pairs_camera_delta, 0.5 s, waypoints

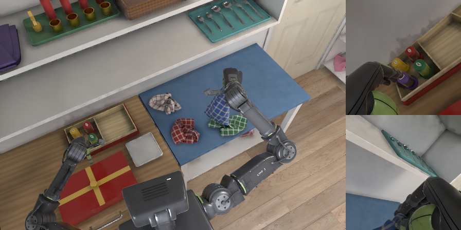R 231 -146 1241, 6 13 99, 4 -99 12, 0, tips 13 38 125, 21 51 126, 4 50 126, -12 47 121, -28 49 109. L -405 172 1345, 4 54 84, 44 75 -50, 96, tips 15 12 123, 21 -106 124, 4 -106 125, -13 -107 122, -28 -104 102. Base. Camera 2206, -4 -54 -84

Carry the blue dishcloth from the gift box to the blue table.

R: position x=-1 y=+0 z=+0 rotation rx=+0.1 ry=+0.1 rz=-0.2 thumb thumb_x=+3 thumb_y=+18 thumb_z=-6 index index_x=-1 index_y=-11 index_z=-4 middle middle_x=+0 middle_y=-5 middle_z=-3 ring ring_x=+0 ring_y=+0 ring_z=+0 little little_x=+0 little_y=+1 little_z=+0 | L: position x=-1 y=+0 z=+0 | base forward=+0 left=-98 turn_left=+0.1
